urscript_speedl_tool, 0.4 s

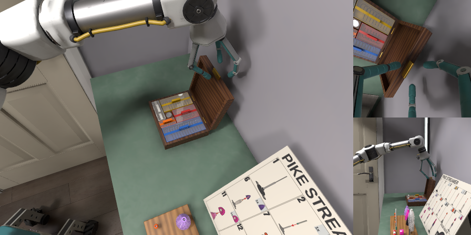R 128 435 437, 35 93 13, 87 -37 33, 55, tips 0 -34 200, 30 17 200, -29 17 200. Base. Camera 645, 1 85 53, 100 -1 0

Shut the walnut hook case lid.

speedl(in_tool([-0.004, -0.015, 0.037, -0.02, 0.01, 0.03]), a=5)
rq_move(175)
set_thumb([0.000, 0.000, 0.000])
set_index([0.000, 0.000, 0.000])
set_middle([0.000, 0.000, 0.000])
set_base([0.000, 0.000, 0.000])
